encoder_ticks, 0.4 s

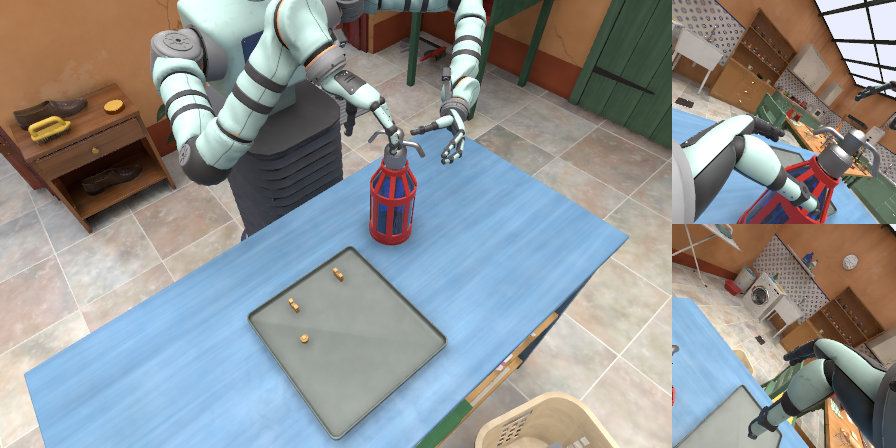R joints 80 34 -20 101 91 -135 89, 566 -108 375, 20 3 -98, 96 17 21, 81, tips 13 -11 103, 17 87 105, 3 90 105. L joints 70 72 -82 108 60 21 97, 522 97 218, -9 -99 -9, -100 9 0, 81, tips 13 11 103, 18 -87 105, 4 -90 105. Torso joints 244. Base. Camera 965 -459 812, -52 35 -78, 61 79 -6
2956,2440,1820,3200,3084,510,3058,81,13,-11,103,17,87,105,3,90,105,2850,2864,1120,3272,2725,2292,3152,81,13,11,103,18,-87,105,4,-90,105,244,0,0,2048

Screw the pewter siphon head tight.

done
